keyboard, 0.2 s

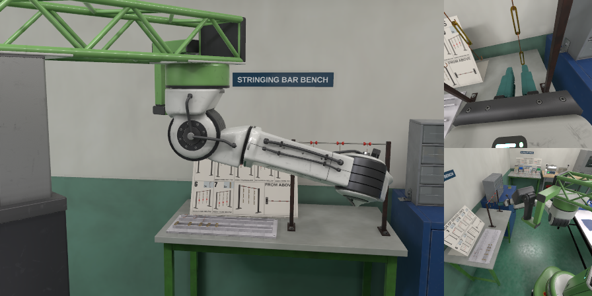R 480 337 1483, 15 28 95, 99 0 -15, 18. Base. Camera 1337, 0 14 99, 100 0 0

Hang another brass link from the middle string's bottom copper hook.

> a33 r4 s23 k4 e2 j1
